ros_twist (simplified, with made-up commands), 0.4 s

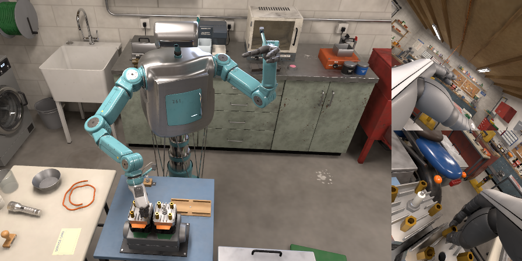R 607 -343 986, 0 0 -100, 100 -8 0, 1, tips 12 35 125, 18 57 125, 6 45 69. L 512 151 1552, 27 -96 5, -92 -28 -27, 96, tips 15 12 123, 21 -106 124, 4 -106 125. Base. Camera 1383 -418 2015, -73 28 -62, 36 93 0

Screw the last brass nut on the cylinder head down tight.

right_twist: {linear: {x: 0.000, y: 0.000, z: 0.000}, angular: {x: 0.00, y: 0.00, z: 0.00}}
right_gripper: {position: 0.004}
right_thumb: {thumb_x: -0.003, thumb_y: -0.039, thumb_z: 0.009}
right_index: {index_x: -0.005, index_y: 0.037, index_z: 0.011}
right_middle: {middle_x: 0.000, middle_y: 0.000, middle_z: 0.000}
left_twist: {linear: {x: 0.000, y: 0.000, z: 0.000}, angular: {x: 0.00, y: 0.00, z: 0.00}}
left_gripper: {position: 0.096}
left_thumb: {thumb_x: 0.000, thumb_y: 0.000, thumb_z: 0.000}
left_index: {index_x: 0.000, index_y: 0.000, index_z: 0.000}
left_middle: {middle_x: 0.000, middle_y: 0.000, middle_z: 0.000}
cmd_vel: {linear: {x: 0.000, y: 0.000}, angular: {z: 0.000}}
